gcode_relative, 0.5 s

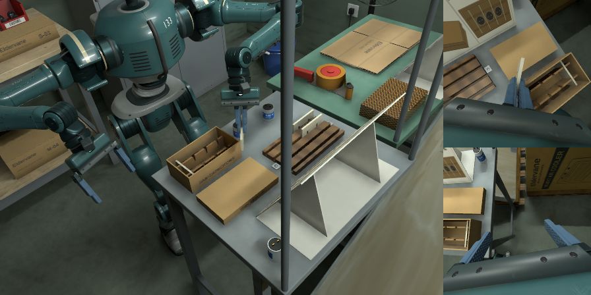R 436 -334 182, 48 17 -86, 31 -95 -1, 110. L 461 66 141, 34 -30 -89, -65 -76 1, 5. Base. Camera 1169 -436 890, -63 37 -69, 59 80 -11

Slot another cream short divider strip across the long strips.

T2 G91 G1 X-28.0 Y-57.6 Z0.0 A0.7 B0.7 C19.9 S0.0
